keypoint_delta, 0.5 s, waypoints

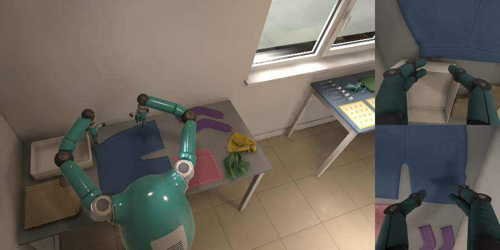R -224 1362 1159, -13 99 3, -52 -9 85, 43, tips 0 -31 146, 12 30 147, -12 30 147. L -505 1403 1042, -1 100 0, 37 0 -93, 43, tips 0 31 145, 12 -30 146, -12 -30 146. Base. Camera 1567, 5 76 65, 100 -7 0

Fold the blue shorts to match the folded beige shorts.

R550586598453494488523501516t500500500i500500500m500500500 L501543517493500501503500495t500500500i500500500m500500500
